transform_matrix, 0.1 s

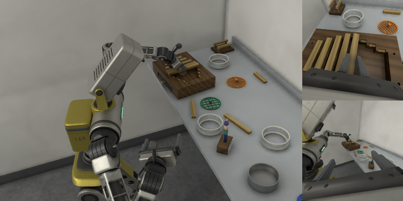R 283 -271 344, 20 97 -12, 95 -16 26, 110. L 429 579 106, 57 40 -72, 38 -90 -21, 21. Base. Camera 296 -1121 1174, -4 79 -61, 100 -2 -8
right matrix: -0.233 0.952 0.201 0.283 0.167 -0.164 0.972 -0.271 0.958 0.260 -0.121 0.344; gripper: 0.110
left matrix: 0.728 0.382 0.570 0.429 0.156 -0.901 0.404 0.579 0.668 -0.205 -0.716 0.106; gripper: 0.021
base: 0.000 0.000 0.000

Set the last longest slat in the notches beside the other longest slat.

left matrix: 0.728 0.382 0.570 0.431 0.157 -0.901 0.404 0.580 0.668 -0.205 -0.716 0.105; gripper: 0.000
